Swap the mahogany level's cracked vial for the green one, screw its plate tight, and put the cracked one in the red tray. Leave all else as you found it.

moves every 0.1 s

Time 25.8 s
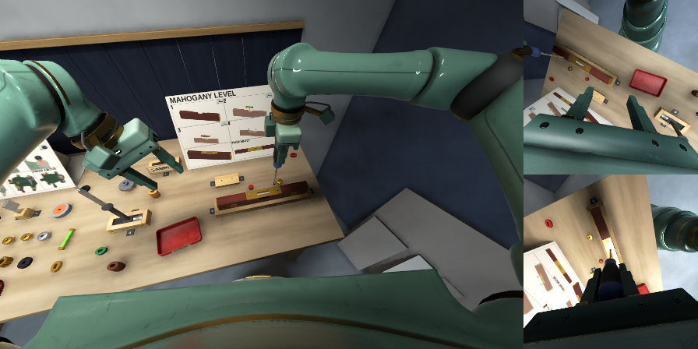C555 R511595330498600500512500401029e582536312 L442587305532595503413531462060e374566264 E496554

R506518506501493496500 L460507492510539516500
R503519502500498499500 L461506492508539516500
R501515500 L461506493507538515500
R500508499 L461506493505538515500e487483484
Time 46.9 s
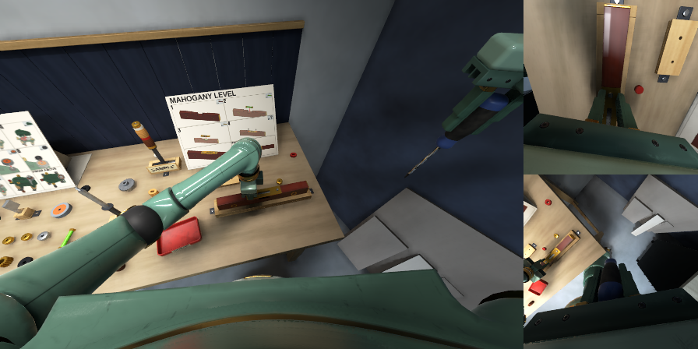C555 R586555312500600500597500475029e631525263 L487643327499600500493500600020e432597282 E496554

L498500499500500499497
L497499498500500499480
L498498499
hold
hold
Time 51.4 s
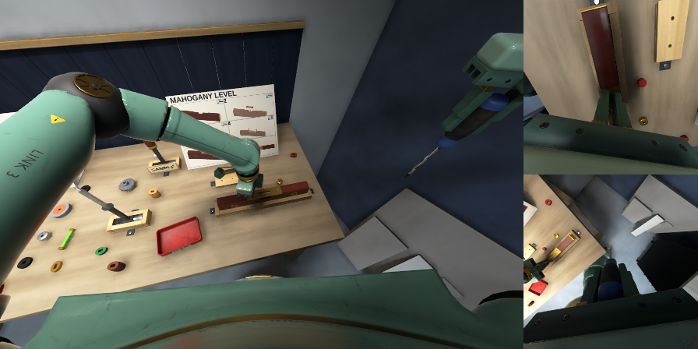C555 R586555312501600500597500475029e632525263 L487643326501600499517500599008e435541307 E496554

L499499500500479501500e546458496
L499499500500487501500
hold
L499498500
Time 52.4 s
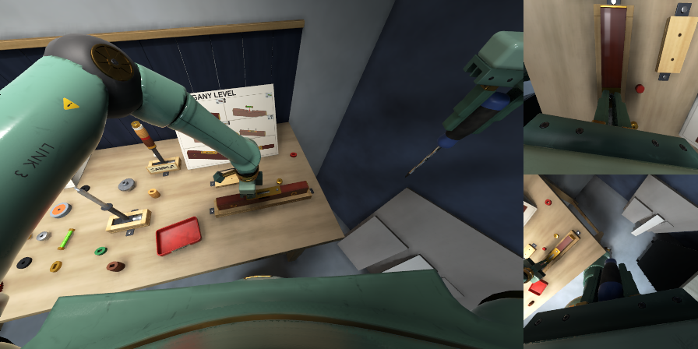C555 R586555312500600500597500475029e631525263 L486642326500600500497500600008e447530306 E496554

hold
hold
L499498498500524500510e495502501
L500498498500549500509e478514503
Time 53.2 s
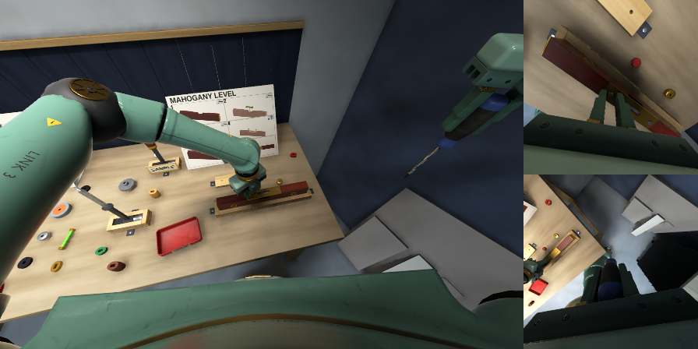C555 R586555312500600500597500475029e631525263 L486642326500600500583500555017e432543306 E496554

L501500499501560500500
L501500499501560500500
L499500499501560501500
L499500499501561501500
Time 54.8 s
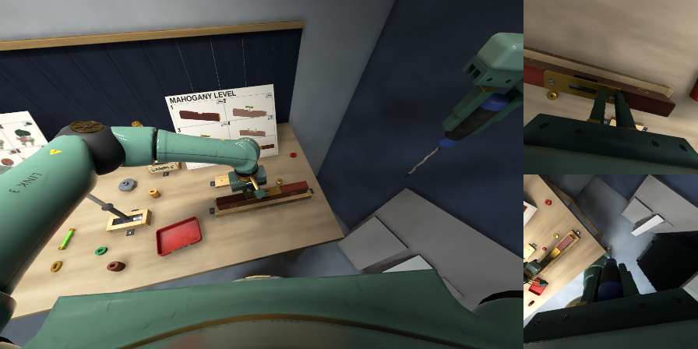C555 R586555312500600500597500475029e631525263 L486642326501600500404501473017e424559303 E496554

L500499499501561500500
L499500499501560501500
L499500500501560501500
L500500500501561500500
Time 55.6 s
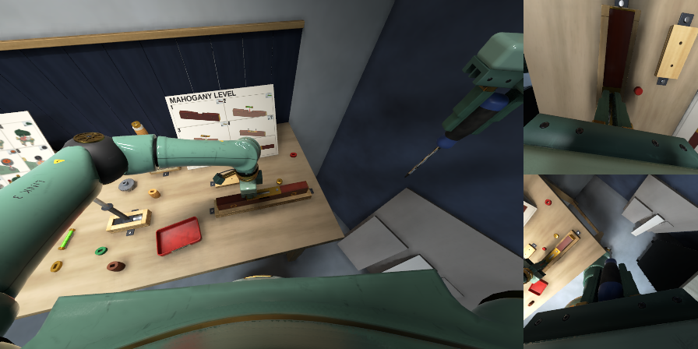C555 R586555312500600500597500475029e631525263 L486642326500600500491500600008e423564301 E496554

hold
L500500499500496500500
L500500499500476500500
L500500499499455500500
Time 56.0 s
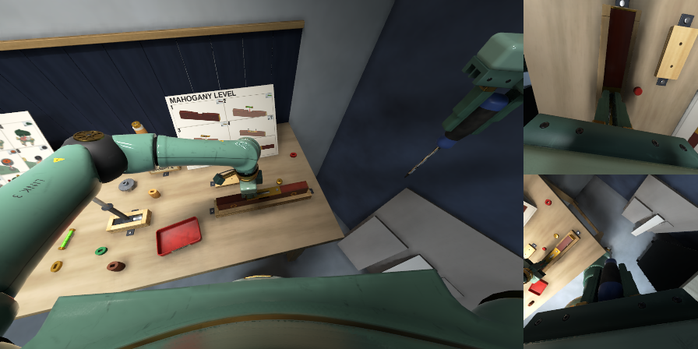C555 R586555312500600500597500475029e631525263 L486642326500600500487500599007e423563302 E496554

L500500499499444500500
L500500499499442500500
L501500498500442499500e501492503
L501500498500442499500
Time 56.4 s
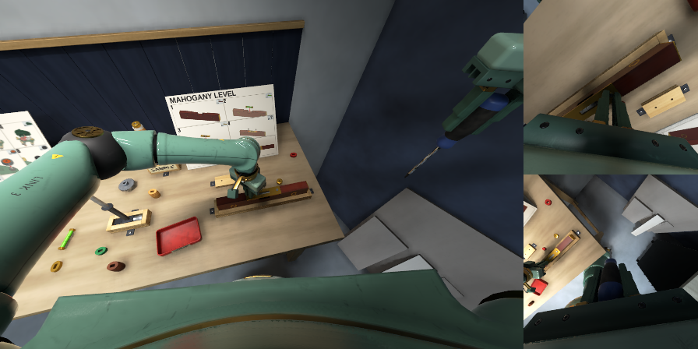C555 R586555312500600500597500475029e631525263 L486642327500600500413500550007e423560302 E496554

L501500498499441499500
L501500498498441499500
L502500498498441499500
L502500498499442500500
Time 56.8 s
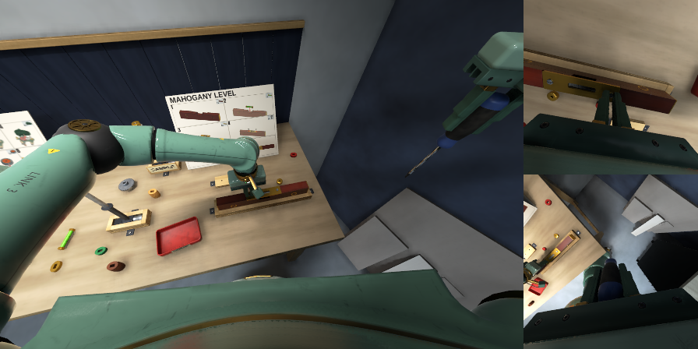C555 R586555312500600500597500475029e631525263 L485642327501600500403501477007e424558303 E496554

L503500498499442500500
L503500498499442499500e504491502
L502500498499441499500
L502500499499441499500
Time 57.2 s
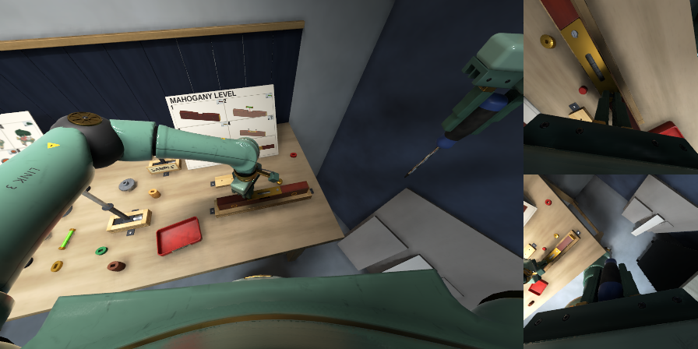C555 R586555312500600500597500475029e631525263 L486642327500600500464500407007e425555304 E496554

L502500499499442499500
L503500499499442499500
L503500499500441499500
L503500500500442499500e506490503
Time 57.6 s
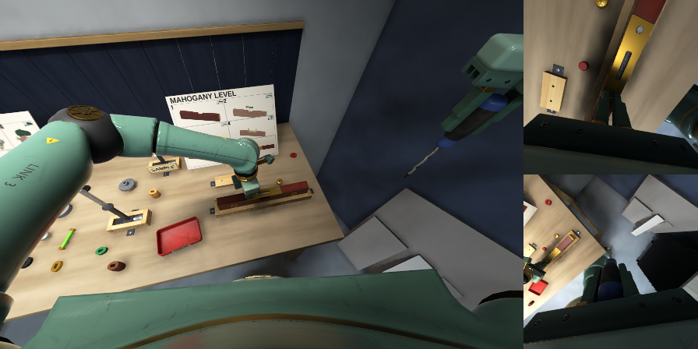C555 R586555312500600500597500475029e631525263 L486642326500600501547500412007e426552305 E496554

L502500500499442499500
L502499500499441499500
L502499500500442499500
L502499500500442499500
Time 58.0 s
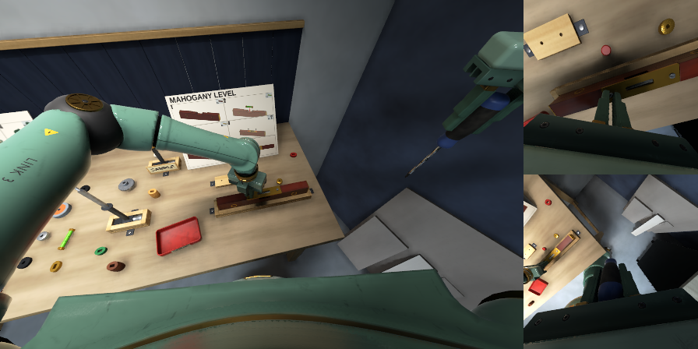C555 R586555312500600500597500475029e631525263 L486642326500600500597500478007e429548306 E496554

L502499500500442499500
L501499500500442499500e509489502
L501500500499442499500
L501500500499441499500
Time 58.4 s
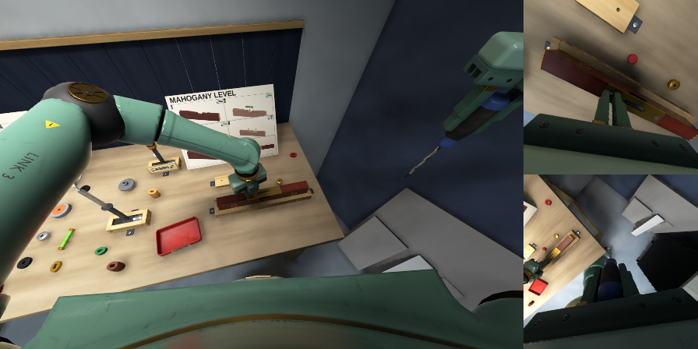C555 R586555312500600500597500475029e631525263 L486642326500600500580500559007e432544307 E496554

L500500499500442500500
L500500499500446500500
L500500499500465500500
hold
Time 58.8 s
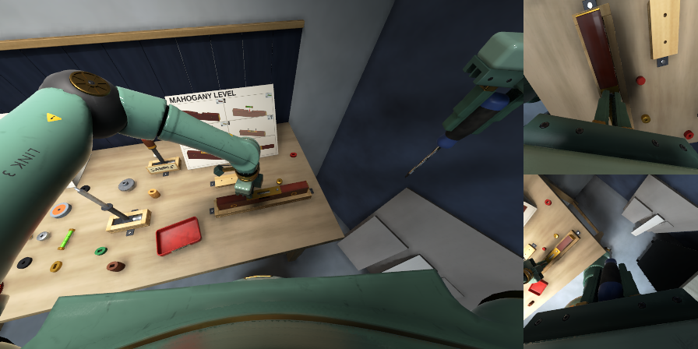C555 R586555312500600500597500475029e631525263 L486642326500600500521500598007e435540307 E496554

L500500499500498500500
hold
hold
L499500499500524500510
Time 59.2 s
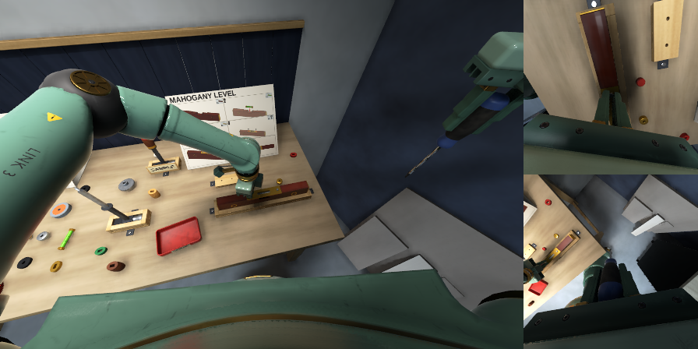C555 R586555312500600500597500475029e631525263 L486642326500600500519500598007e435540307 E496554

L499500499500548500500
L500500499500558500500e492509499
L500499500501559500500
L500499500501559500500
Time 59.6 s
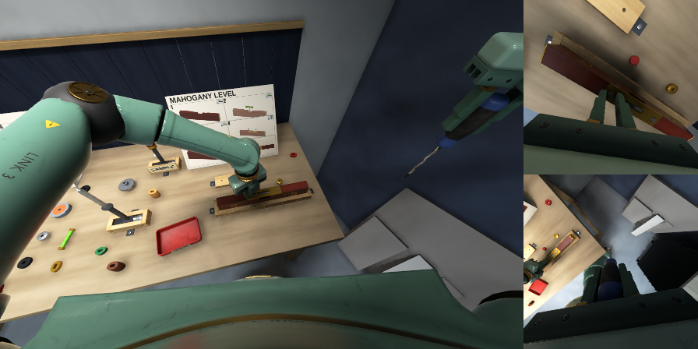C555 R586555312500600500597500475029e631525263 L486642326500600501588499548017e431544306 E496554

L500500500500558500500
L500500500500558501500
L499500500501559501500
L500500500501559500500
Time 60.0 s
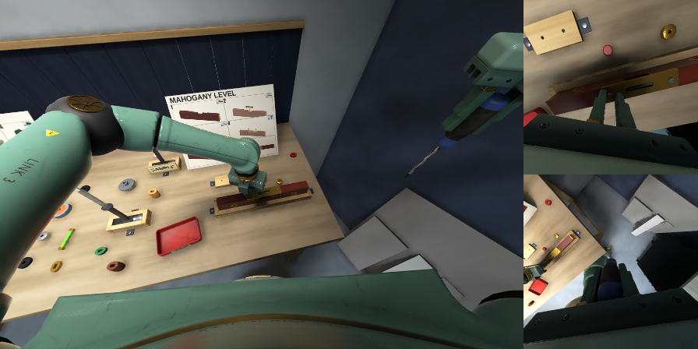C555 R586555312500600500597500475029e631525263 L486642326500600501593500465017e428549306 E496554

L500500500501558500500e495506498
L500499500501559500500
L500499499501558500500
L500500499501558500500
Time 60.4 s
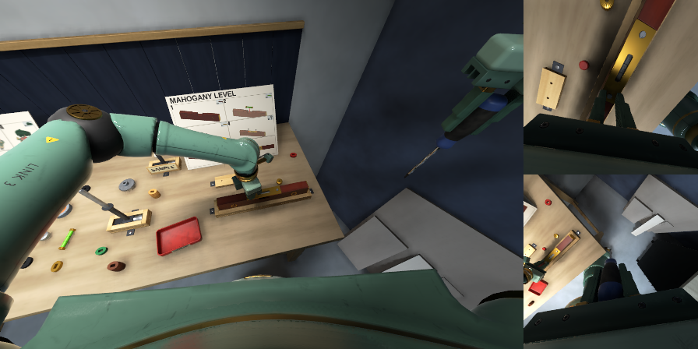C555 R586555312500600500597500475029e631525263 L486642326501600500534500406017e426552305 E496554

L500500500501559501500
R500499500 L500500500501559501500
L500500500501558500500
L499500499501559500500
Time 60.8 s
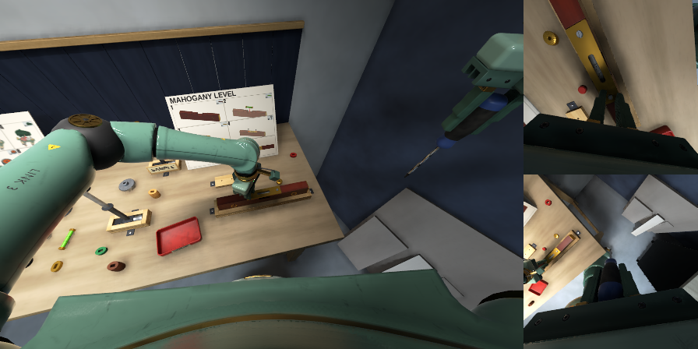C555 R586555312500600500597500475029e631525263 L486642326501600500451501413017e424556304 E496554

L500500499501559500500e499504499
L500499499501558501500
L500499500501558501500
L500500500500558500500
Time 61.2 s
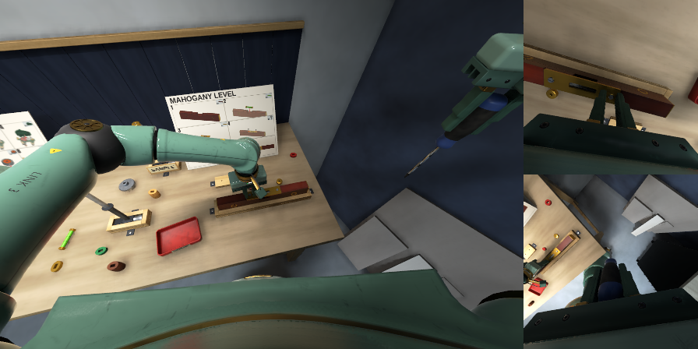C555 R586555312500600500597500475029e631525263 L486642326500600500402500481017e424558303 E496554

L499500500500558500500
L499500500501559500500
L500500499501559500500
L500500499501559500500
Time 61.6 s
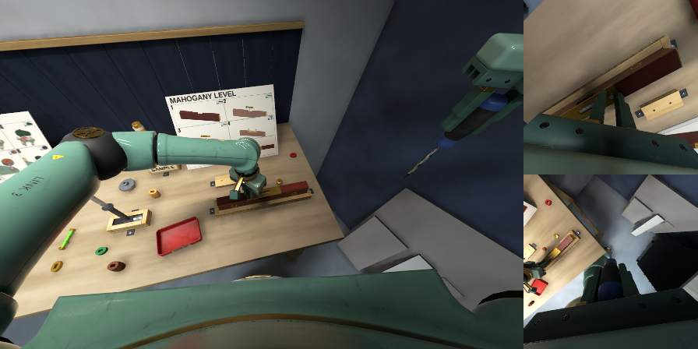C555 R586555312500600500597500475029e631525263 L486642326500600499415501553017e423561302 E496554

L500500500501559500500e499503499
L500500500501558500500
L500499500501554500483
L500499499500534500500
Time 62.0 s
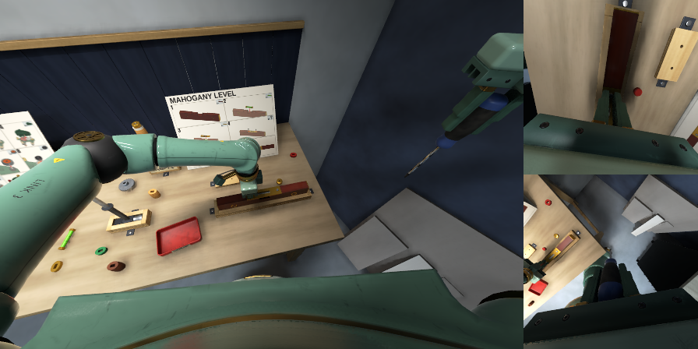C555 R586555312500600500597500475029e631525263 L486642326500600500490500599008e423563302 E496554

L500500499500513500500
hold
L500499499500496500500
L500499499500476500500
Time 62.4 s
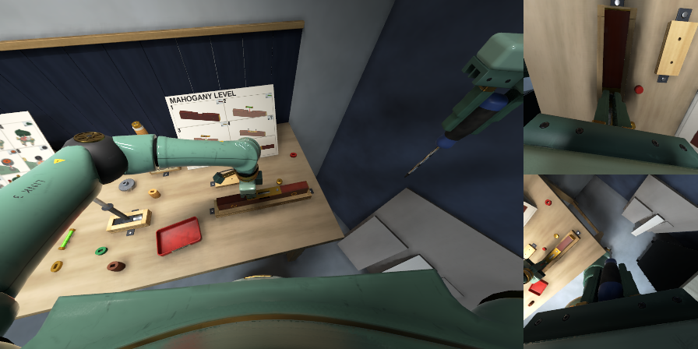C555 R586555312500600500597500475029e631525263 L486642326500600500489500599008e423563301 E496554

L500499499499455500500
L500499499499444500500
L500499499499442500500
L500499499499442500500e501492503
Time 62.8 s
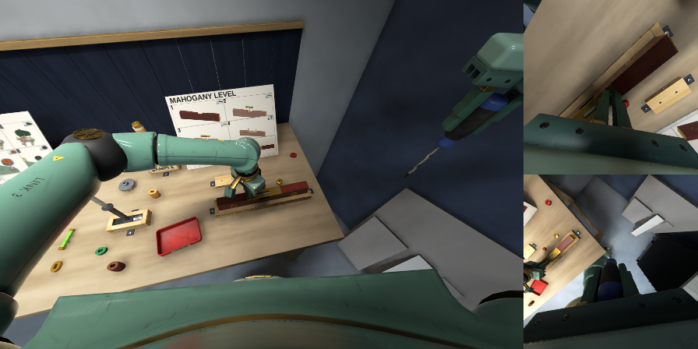C555 R586555312500600500597500475029e631525263 L486642326500600500420500560008e423562302 E496554

L500499499499443500500
L501499498500443500500
L501499498500443500500
L501500499499442499500
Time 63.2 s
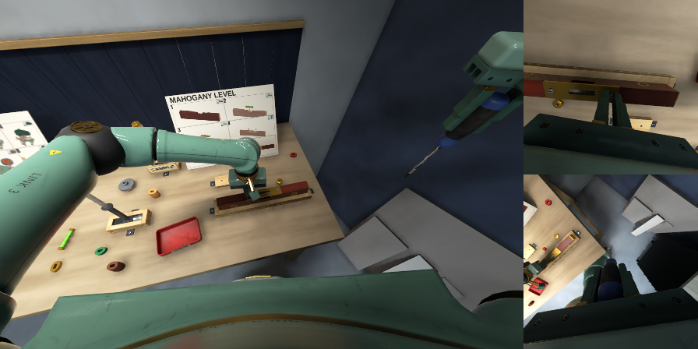C555 R586555312500600500597500475029e631525263 L486642326500600500402500481008e424559303 E496554

L501500499499442499500e502492502
L501500499499442499500
L501500499499443500500
L501500499499442500500
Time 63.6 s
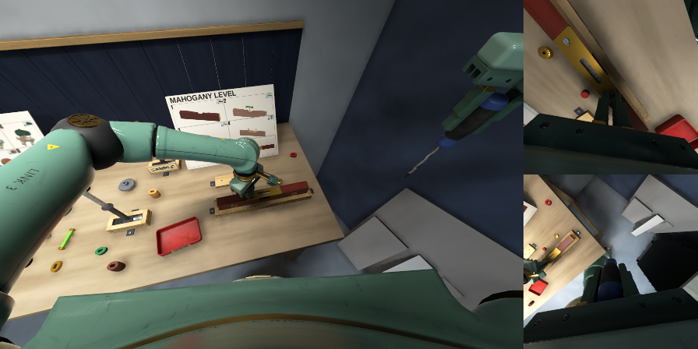C555 R586555312500600500597500475029e631525263 L486642326501600500450500413008e424556304 E496554

L501500499499443499500
L502500499499443499500
L502500499499442499500e506491503
L502500500499442500500
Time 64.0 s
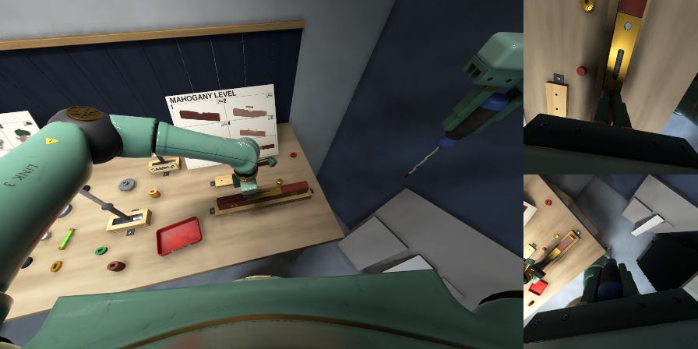C555 R586555312500600500597500475029e631525263 L486642326501600501532500405008e426553305 E496554

L502500500499442499500
L502500500500443499500
L502499500500443499500
L502499500499442499500
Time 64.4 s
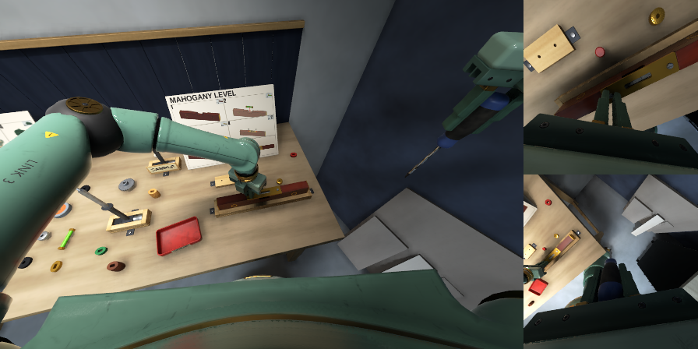C555 R586555312500600500597500475029e631525263 L486642326500600501592500462008e428549306 E496554

L501500500499442499500e507490502
L501499500500442499500
L501499499500442500500
L501499499499443500500
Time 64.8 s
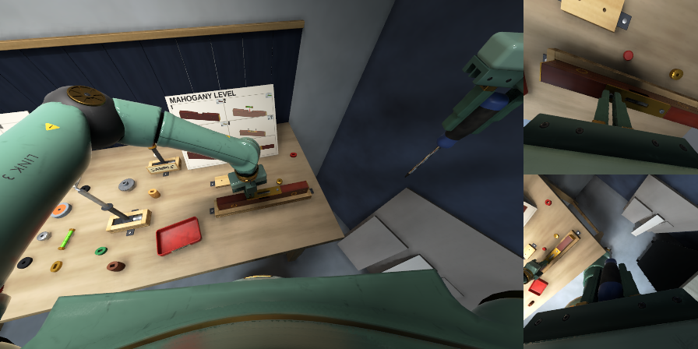C555 R586555312500600500597500475029e631525263 L486642326500600500590500545008e430545306 E496554

L501499499499443499500
L501499499500443499500
L501499499500446500500
L500500499500466500500
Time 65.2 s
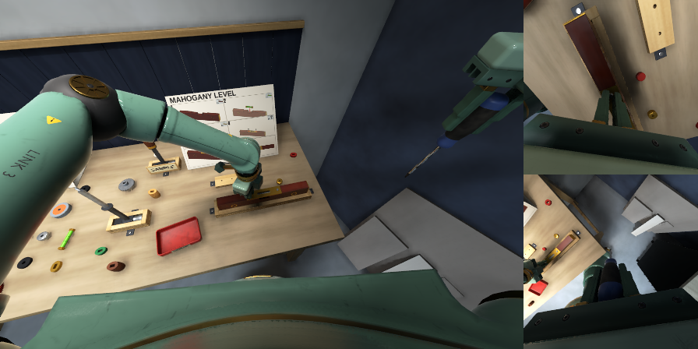C555 R586555312500600500597500475029e631525263 L486642326500600500532500595008e433542307 E496554

L500500499500487500500
hold
hold
L500500499500524500510
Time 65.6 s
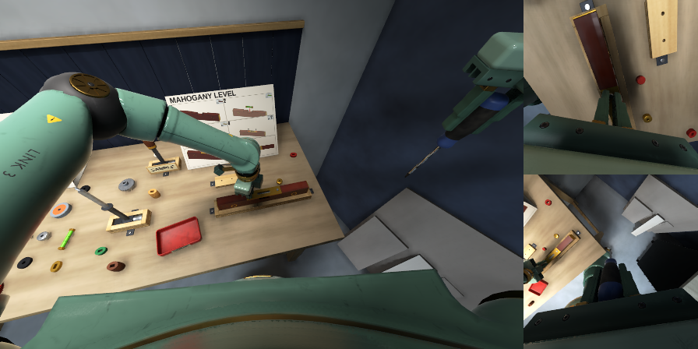C555 R586555312500600500597500475029e631525263 L486642326500600500531500595010e434541307 E496554

L500500499500547500509e493506499
L500499500500557500500
L500499500501558500500
L500500500501558500500
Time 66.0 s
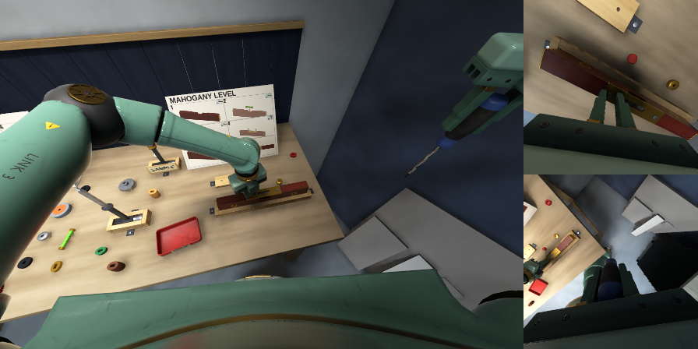C555 R586555312500600500597500475029e631525263 L486642326500600501591499541017e431545306 E496554

L500500500501558500500
L499500500501558501500
L499500499501558501500
L500499500500557500500
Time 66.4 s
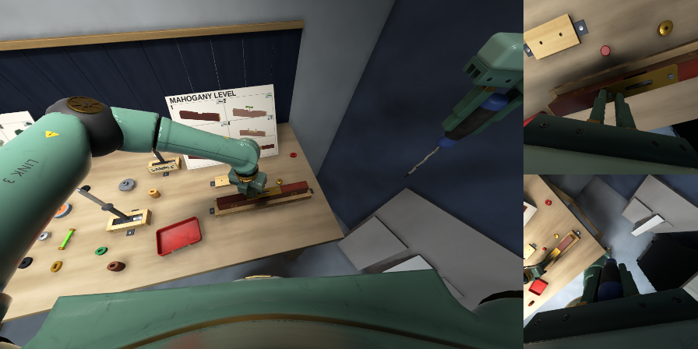C555 R586555312500600500597500475029e631525263 L486642326501600501591500459017e428549306 E496554

L500500500500558500500e497507499
L500500500501558501500
L500500499501558500500
L500500499501558500500
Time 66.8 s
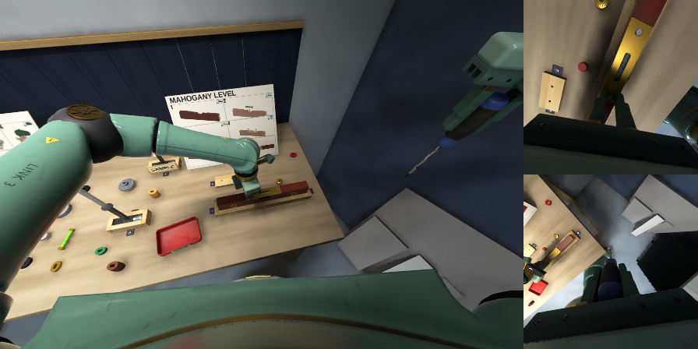C555 R586555312500600500597500475029e631525263 L486642326501600500529500404017e426552305 E496554

L500500500501557500500
L499500500501558501500
L500499500501558501500
L500499499501558500500e499504499
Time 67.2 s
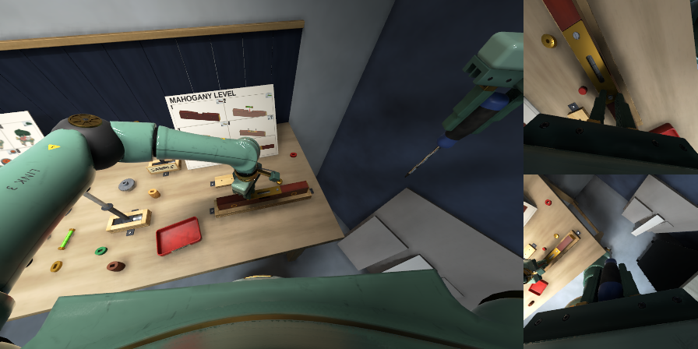C555 R586555312500600500597500475029e631525263 L486642326501600500447500415017e425556304 E496554

L500500499501558500500
L500500500501558500500
L500500500500558500500
L499500499500558500500
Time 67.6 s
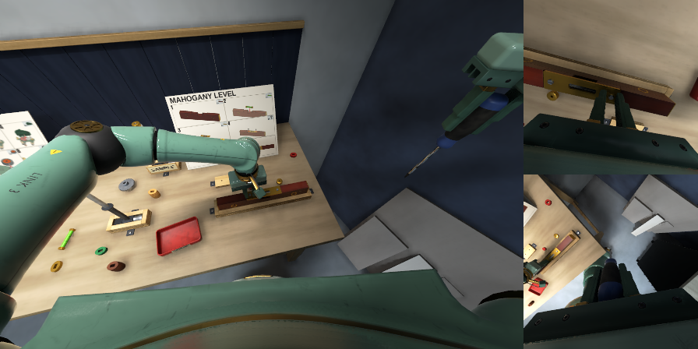C555 R586555312500600500597500475029e631525263 L486642326501600499401501484017e424559303 E496554

L500499499501558500500
L500500499501558500500
L500500500501558500500
L499500500501557500500e499503499
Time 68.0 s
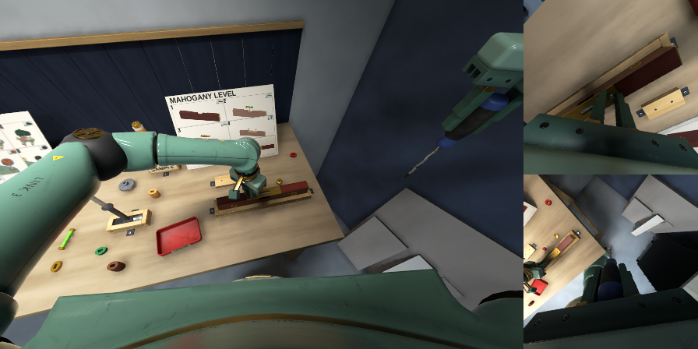C555 R586555312500600500597500475029e631525263 L486642326500600499417501556017e423562302 E496554

L499500500501557500500
L500499500501558500500
L500499500501554500483
L500500500501535500500
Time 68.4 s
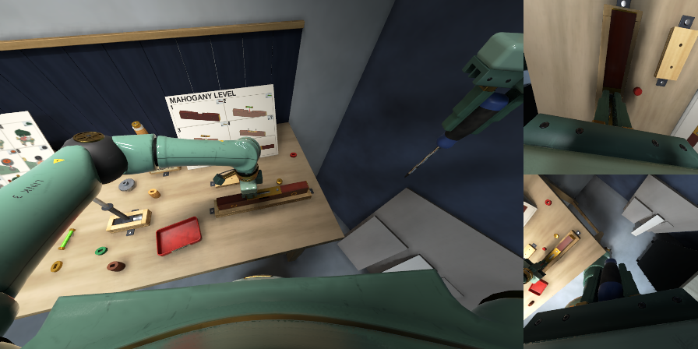C555 R586555312500600500597500475029e631525263 L486642327500600500491500600008e423563301 E496554

hold
hold
L500500499499496500500
L500500499499476500500
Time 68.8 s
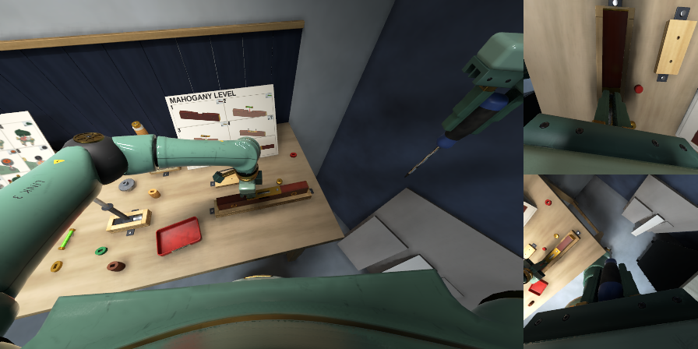C555 R586555312500600500597500475029e631525263 L486642327500600500490500600008e422564301 E496554

L500500499499455500500
L500500498499444500500e502493503
L500500498499442500500
L500500498499442500500
